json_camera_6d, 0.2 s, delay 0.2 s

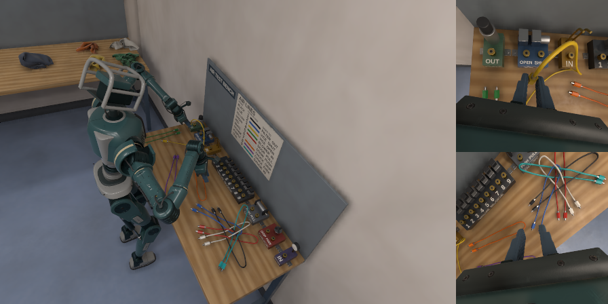R -105 123 1361, 18 70 69, -1 71 -71, 27. L -256 -182 1822, 40 51 76, 31 71 -64, 16. Base. Camera 1344, 13 -70 -70
{"right": {"position": [-0.105, 0.123, 1.361], "rotation": [0.983, -0.119, -0.138, -0.014, 0.707, -0.707], "gripper": 0.027}, "left": {"position": [-0.256, -0.182, 1.822], "rotation": [0.860, -0.493, -0.127, 0.311, 0.706, -0.636], "gripper": 0.016}, "base": [0.000, 0.000, 0.000]}

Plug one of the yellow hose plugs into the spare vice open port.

{"right": {"position": [-0.105, 0.123, 1.361], "rotation": [0.983, -0.119, -0.138, -0.014, 0.707, -0.707], "gripper": 0.027}, "left": {"position": [-0.204, -0.182, 1.868], "rotation": [0.717, -0.674, -0.179, 0.488, 0.668, -0.562], "gripper": 0.000}, "base": [0.000, 0.000, 0.000]}
